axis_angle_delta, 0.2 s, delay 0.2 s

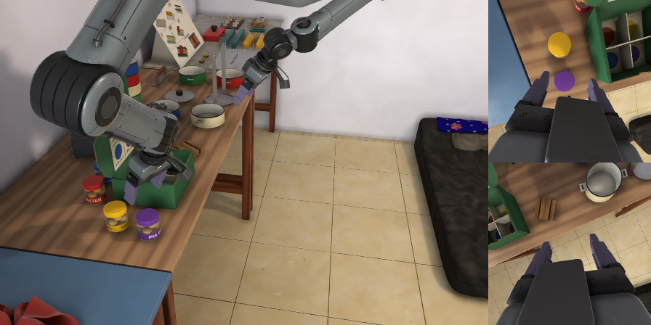R 291 -211 201, 51 11 -85, 21 -98 0, 76. L 236 257 131, 39 0 -92, 2 -100 0, 76. Base. Camera -506 837 775, 51 -68 -53, -80 -60 0

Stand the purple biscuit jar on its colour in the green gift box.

right position: 0.0 0.0 0.0
left position: -1.4 0.6 -2.1; rotation: 0.06 0.59 0.81 2.4
base: 0.0 0.0 0.0
